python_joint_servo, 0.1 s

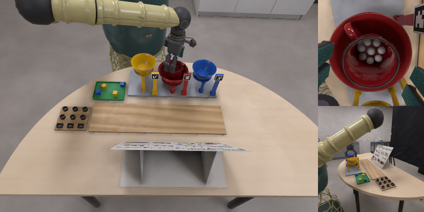R joints 125 29 74 127 -63 -75 43, 493 24 155, -1 -1 -100, 73 -68 0, 110. Torso joints 417. Camera 1148 -331 827, -53 24 -81, 36 93 4
arm.servo_j([2.184, 0.500, 1.294, 2.212, -1.099, -1.311, 0.748])
arm.gripper.move(0.110)
torso.move(0.417)

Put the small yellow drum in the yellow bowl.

arm.servo_j([2.238, 0.527, 1.299, 2.180, -0.973, -1.402, 0.802])
arm.gripper.move(0.074)
torso.move(0.416)
